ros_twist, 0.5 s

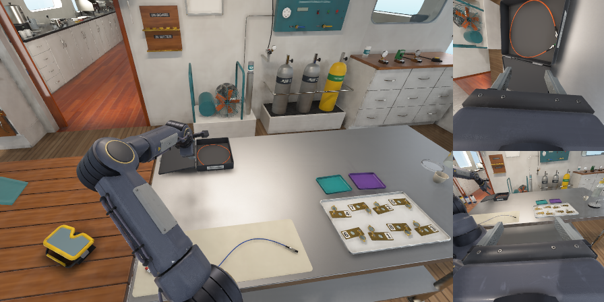R 299 -226 284, 48 86 -19, 88 -48 2, 110. L 307 775 127, 40 44 -80, -36 -73 -58, 70. Base. Head 56 38. Camera 19 73 700, 44 65 -62, 83 -56 0

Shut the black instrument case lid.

right_twist: {linear: {x: 0.000, y: -0.001, z: 0.000}, angular: {x: 0.00, y: 0.00, z: 0.00}}
right_gripper: {position: 0.110}
left_twist: {linear: {x: -0.073, y: 0.005, z: -0.001}, angular: {x: 0.38, y: -0.10, z: 0.09}}
left_gripper: {position: 0.078}
cmd_vel: {linear: {x: 0.000, y: 0.000}, angular: {z: 0.000}}
head: {pan: 0.00, tilt: 0.00}
